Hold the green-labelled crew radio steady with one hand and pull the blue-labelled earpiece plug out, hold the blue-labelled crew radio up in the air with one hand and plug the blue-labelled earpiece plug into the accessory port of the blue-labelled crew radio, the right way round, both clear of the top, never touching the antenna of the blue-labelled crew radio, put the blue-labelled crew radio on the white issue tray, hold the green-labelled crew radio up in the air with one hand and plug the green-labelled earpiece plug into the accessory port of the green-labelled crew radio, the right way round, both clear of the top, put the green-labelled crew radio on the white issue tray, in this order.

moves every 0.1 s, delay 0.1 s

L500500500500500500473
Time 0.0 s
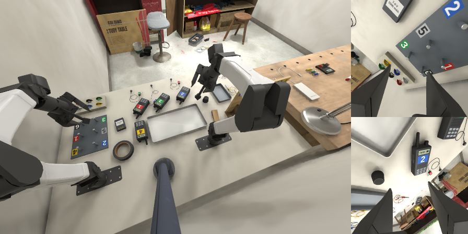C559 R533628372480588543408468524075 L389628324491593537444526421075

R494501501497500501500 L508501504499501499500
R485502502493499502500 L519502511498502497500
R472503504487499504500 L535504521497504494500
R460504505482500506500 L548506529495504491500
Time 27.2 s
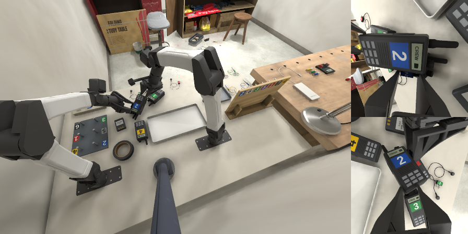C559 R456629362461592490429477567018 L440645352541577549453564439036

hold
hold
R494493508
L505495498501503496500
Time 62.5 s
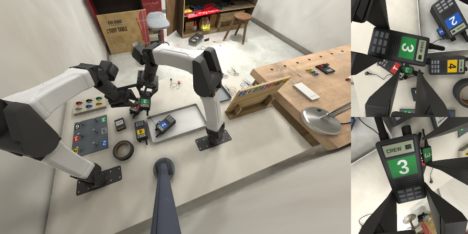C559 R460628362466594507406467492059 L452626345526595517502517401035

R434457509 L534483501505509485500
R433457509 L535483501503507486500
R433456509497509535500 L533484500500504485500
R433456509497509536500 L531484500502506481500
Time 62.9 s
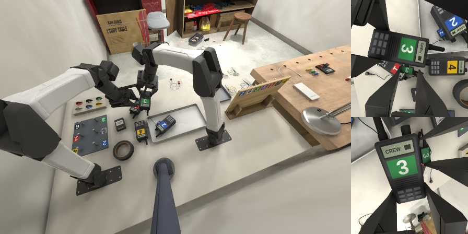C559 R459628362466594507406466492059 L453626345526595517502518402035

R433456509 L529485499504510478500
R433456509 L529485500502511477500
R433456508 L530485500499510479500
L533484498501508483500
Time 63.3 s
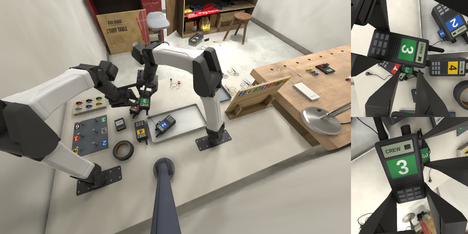C559 R459628363465593508406466492058 L452626346528594518502518402035

L536483495505505486500
L535483494504504485500
L532484496502506483500
R433456508496509536500 L530484499500508481500
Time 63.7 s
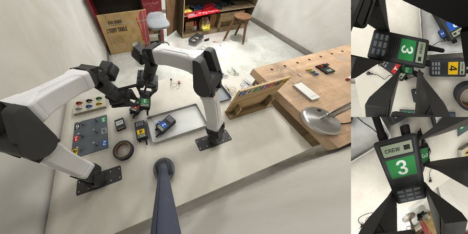C559 R459628362466594508406466491058 L453626345526595520503519402035

hold
hold
hold
R445464505496508530500 L527488498501508485500
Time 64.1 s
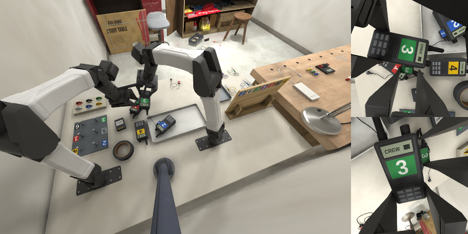C559 R458628363465593509407466491058 L453626346526595519504518402035

R455471503496506524500 L520491498500507488500
R466479501497505518500 L514494499500506492500
R478486499497503512500 L508496500500505495500
R489492497497501507500 L503499500500504498500
R499497495497500502500 L497502499500503501500
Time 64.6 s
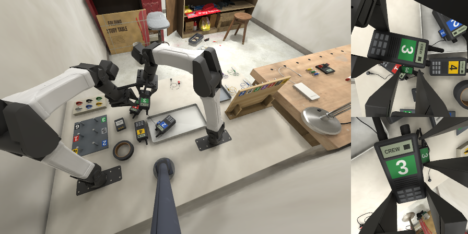C559 R459628363466594509406466491058 L452626346526595518503518402035

R505499493497498499500 L494503499500502503500
R510501492497498497500 L492504498499501505500
R510501492497497496500
R508500492 L494503499499501504500
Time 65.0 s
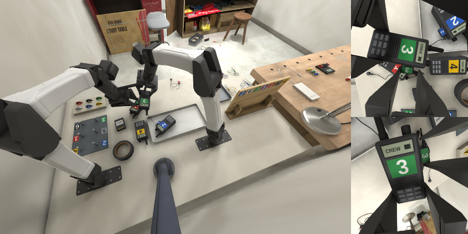C559 R460629363467594508406467491058 L451626346525595518502518402035

R502497494498498500500 L498502499500501502500
R496495496498500503500 L501501499500501500500
R495495496 L501501499
L501501500500501500500
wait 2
L500501500500501501513
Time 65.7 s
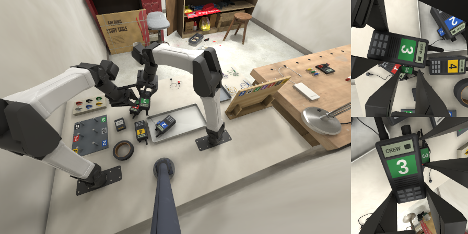C559 R460629362467594508406468491058 L451626346525595517501518402035

hold
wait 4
L495501498
L489498496
L481495490
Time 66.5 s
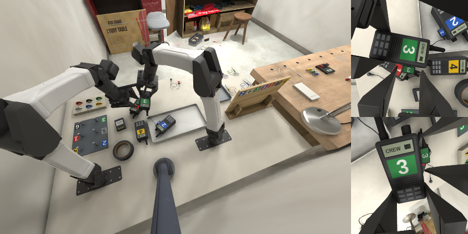C559 R460629362468594508406468491058 L452626346525595518501518402048

R495495497498502503500 L472492480
R502496495496505501500 L465490470
R514497491494509498500 L461490462
R530498486492514495500 L456490460
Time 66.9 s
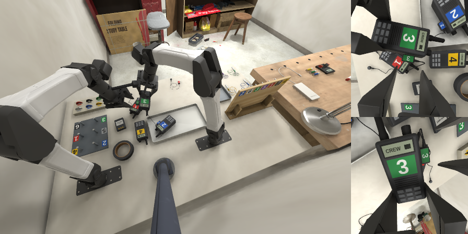C559 R460629362467594507406468492058 L444624343524595519503519402048

R546499480490519492500 L452491461
R557500477489523490500 L454492466
R562501476489525488500 L461493472
R563502476489526488500 L474495478
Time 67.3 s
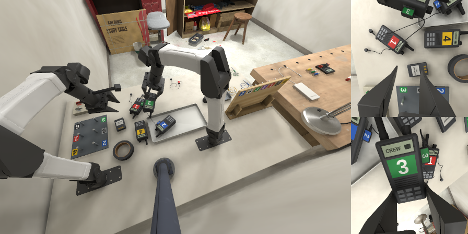C559 R471629358474596505404474507058 L429621334523595520505519402048

R562502477490527489500 L487497484
R562502477491528489500
R561501477492528490500
R560500478492529491500
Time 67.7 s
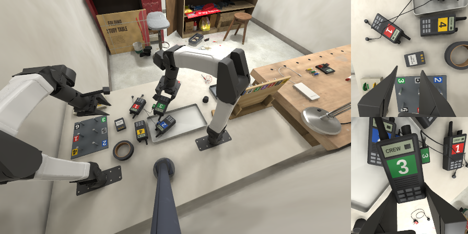C559 R490630352485599501406486532058 L422620330523596518502518402048

R558500478493529492500
R555501479494529493500
R552501479495529494500
R547501482497528495500
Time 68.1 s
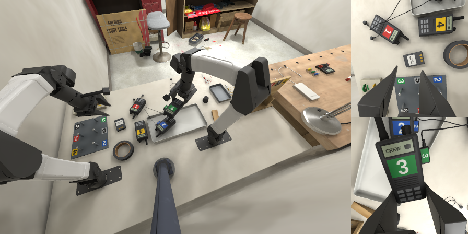C559 R508630347493600499418495557058 L422620329524596518501518402048

R543501486500527497500
R537505491502524499500
R532512495504520500500
R525524497503515501500
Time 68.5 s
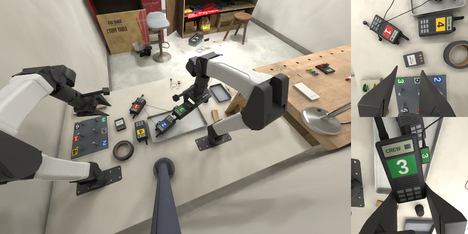C559 R522631343496600500436497577058 L422620329524596517501518402048

R519535498
R514542498502505501500
R510543498502502501500
R506539499502500501500
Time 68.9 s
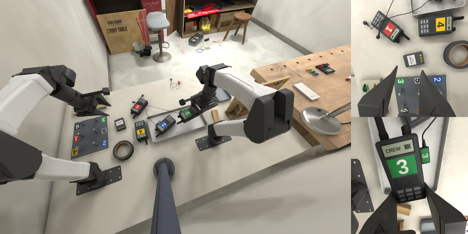C559 R531642340498600500448499586058 L422620329524596517501518402048

R504532500501499501500
R502524502501499501500
R501517502
R500510502501499501500
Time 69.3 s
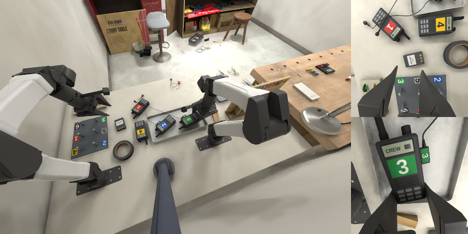C559 R533651338499600498449501586058 L422620329524596517501518402048

hold
hold
R499502501
hold
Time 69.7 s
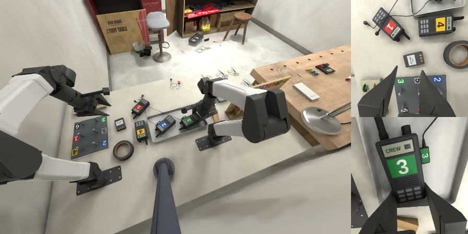C559 R533654338498600499449500586058 L422620329524596517501518402048

hold
hold
R499501501501498501514
R499500501
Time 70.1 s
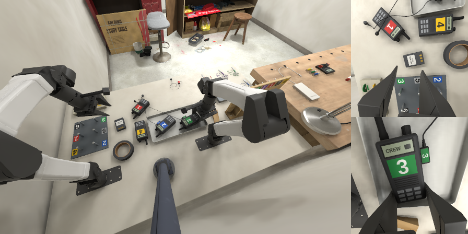C559 R533654338498600499449500586058 L422620329524596518501518402048

R500499500500499501500
R500498498
R500493498503499501500
R500485497507499503500
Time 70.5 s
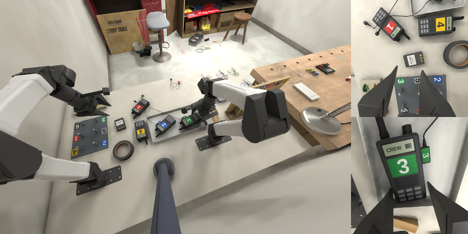C559 R533654338498600499449500586072 L422620329524596518501518402048

R500475499512499504500
R500468501517500506500
R501463503519501506500
R503462506520503506500
